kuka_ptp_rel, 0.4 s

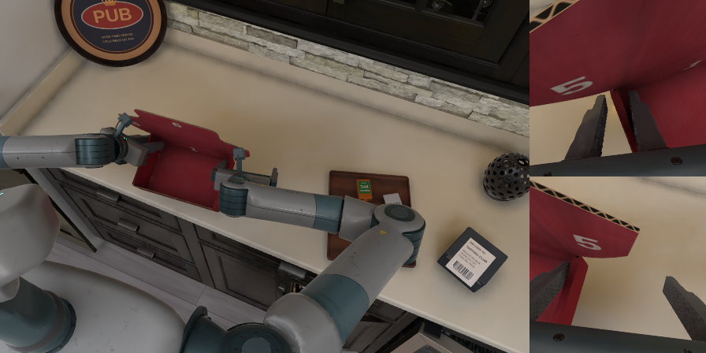R joints 63 30 -95 121 13 -83 93, 617 -61 142, 72 11 -69, 10 -99 -6, 128. L joints 56 53 -83 122 22 -64 64, 632 228 140, 67 -13 -73, -26 -96 -7, 30. Torso joints 937. Base. Camera 14 -276 1151, 50 14 -85, 26 -96 -1

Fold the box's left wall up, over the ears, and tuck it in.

R: PTP_REL {A1 3.35, A2 -0.77, A3 0.35, A4 -7.00, A5 10.59, A6 5.39, A7 -4.89}
L: PTP_REL {A1 2.04, A2 -2.96, A3 -0.12, A4 -7.94, A5 9.94, A6 3.05, A7 -3.85}
L: GRIP(27.4)
